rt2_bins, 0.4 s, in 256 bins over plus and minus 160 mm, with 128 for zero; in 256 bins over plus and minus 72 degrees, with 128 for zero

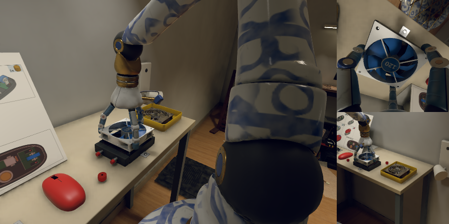R 377 -224 60, 0 0 -100, 18 98 0, 133, tips 0 -72 149, 66 38 148, -65 37 148. Base. Camera 132 204 342, 25 -89 -38, -94 -31 11

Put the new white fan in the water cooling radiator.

0 128 128 119 128 128 128 43 128 127 128 128 128 128 128 128 128 128 128 128
